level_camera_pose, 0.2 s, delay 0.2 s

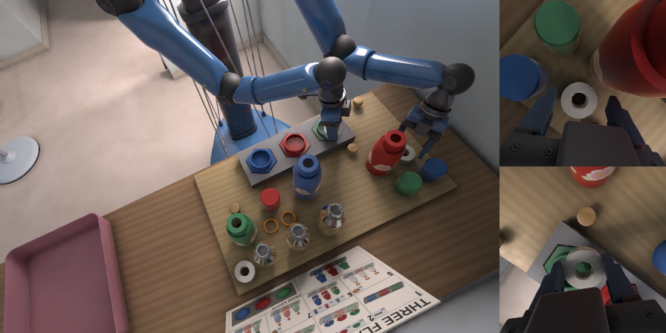R 156 719 465, 17 98 -6, -32 0 -95, 56. L 368 765 400, -23 92 -32, -82 -1 58, 71. Base. Camera 829, -14 89 43, 99 15 0
R539680366517598494468500405056 L592691350477592468418499558071 B500500500

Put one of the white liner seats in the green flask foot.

R537681375517598496472500404054 L592691349477592469419500559071
